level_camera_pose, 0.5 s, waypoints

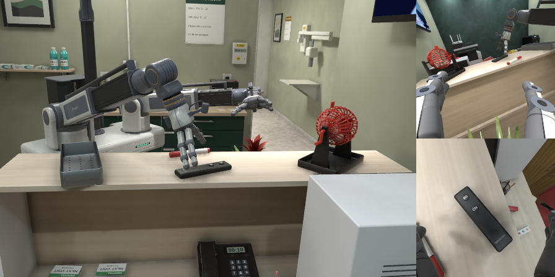R -15 330 885, 43 90 -9, -14 -3 -99, 126, tips 0 -102 126, 12 102 129, -12 102 129. L 182 293 1324, -16 7 -98, -95 27 17, 126, tips 0 75 145, 12 -74 147, -12 -74 147. Camera 381, 1 30 95, 100 -3 0
R496582471543590491486497401126t500500500i500500500m500500500 L545573581484507402405527517126t500500500i500500500m500500500

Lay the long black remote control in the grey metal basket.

R498582472536590477451497413126t500500501
